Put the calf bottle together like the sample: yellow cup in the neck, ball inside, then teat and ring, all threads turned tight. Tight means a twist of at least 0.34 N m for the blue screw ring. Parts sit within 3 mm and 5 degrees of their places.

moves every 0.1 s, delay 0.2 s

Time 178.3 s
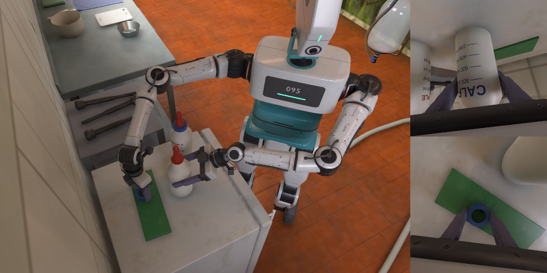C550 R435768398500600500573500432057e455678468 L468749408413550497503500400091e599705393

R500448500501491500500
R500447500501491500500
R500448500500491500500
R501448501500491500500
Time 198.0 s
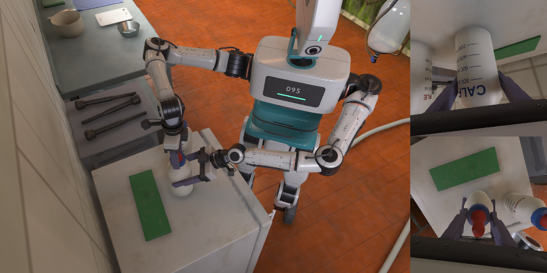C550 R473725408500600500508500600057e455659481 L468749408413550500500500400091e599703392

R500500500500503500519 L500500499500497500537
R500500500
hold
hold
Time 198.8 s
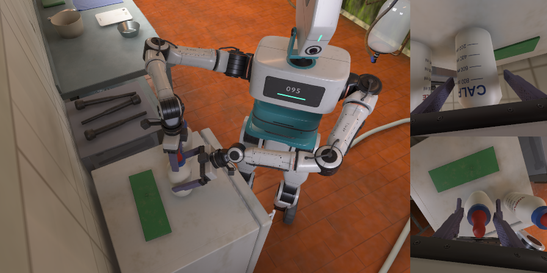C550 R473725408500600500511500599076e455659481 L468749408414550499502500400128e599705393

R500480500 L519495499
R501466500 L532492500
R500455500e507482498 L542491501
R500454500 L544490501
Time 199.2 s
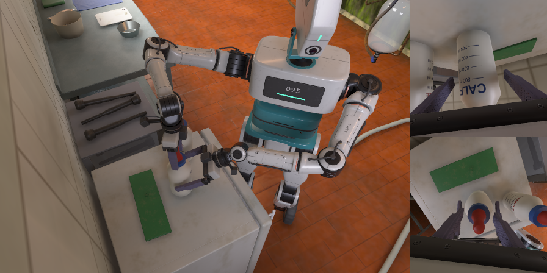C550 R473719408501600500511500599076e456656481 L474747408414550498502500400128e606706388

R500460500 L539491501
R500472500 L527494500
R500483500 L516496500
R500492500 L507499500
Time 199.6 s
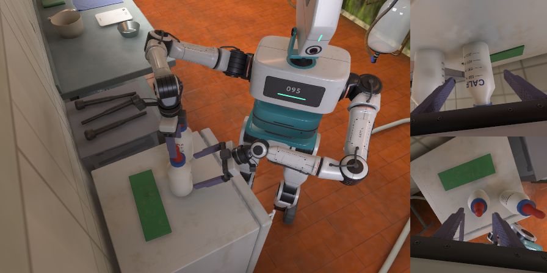C550 R473701408501600500511500599076e458650480 L491743409413550498502500400128e621706383

L502500500
hold
hold
hold
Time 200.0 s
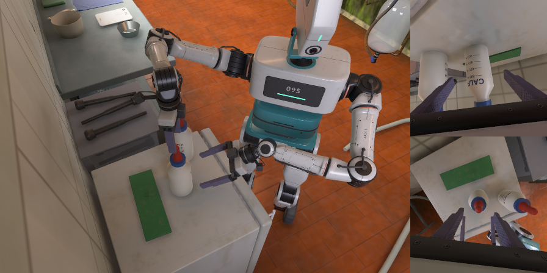C550 R473698408501600500511500599076e459649479 L494743409413550498502500400128e622706382

hold
hold
hold
hold
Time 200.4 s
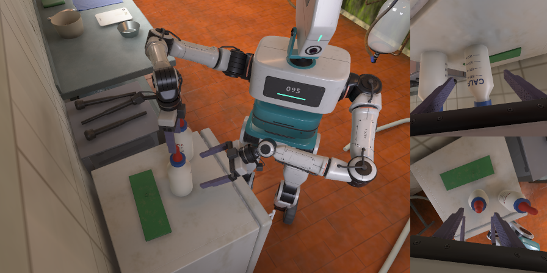C550 R473698408500600500511500599076e459649479 L494743408414550498502500400128e622705382

hold
hold
hold
hold
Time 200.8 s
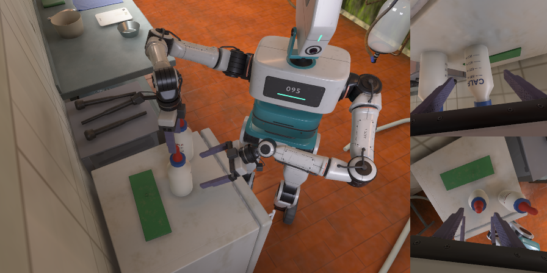C550 R473698408500600500511500599076e459649479 L494743408414550498502500400128e622705382

done
